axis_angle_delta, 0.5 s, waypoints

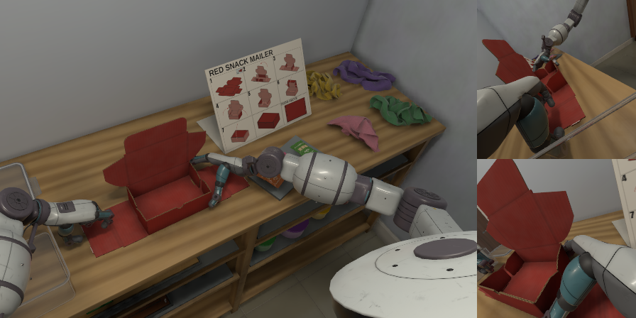R 787 -73 25, -8 81 -58, 100 9 0, 119, tips 21 -26 145, 30 139 148, 7 137 149. L 773 264 32, 1 -18 -98, -2 98 -18, 34, tips 23 -21 138, 23 -96 140, 9 -55 93. Base. Camera 115 306 1034, 52 -41 -75, -53 -84 10

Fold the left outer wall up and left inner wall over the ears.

right position: 0.0 0.0 -0.1; rotation: -0.19 0.98 -0.04 0.4; thumb: -0.1 0.7 0.2; index: -0.1 -1.3 0.5; middle: -0.2 0.0 0.1
left position: -1.9 0.1 -0.3; rotation: -0.91 0.30 -0.29 0.2; gripper: 3.4; thumb: 0.0 0.0 0.0; middle: 0.0 0.0 0.1
base: 0.0 0.0 0.0
